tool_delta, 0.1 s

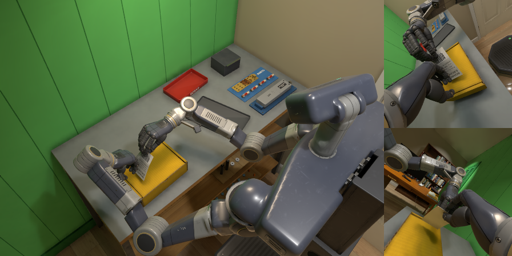R -176 966 678, -51 71 -49, -51 -70 -49, 0, tips 16 41 124, 21 52 125, 4 52 124, -12 47 121, -28 51 109. L -242 1015 616, -1 100 -1, -64 -2 -77, 20, tips 14 -30 124, 21 -64 125, 4 -64 125, -13 -65 121, -28 -67 110. Base. Camera 1147, -1 77 64, 100 1 0

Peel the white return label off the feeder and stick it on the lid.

R500485512t500508497i500494498m501497499r500500500l500500500 L500500500500500500500t500500500i500500500m500500501r500500500l500500500 B500500500
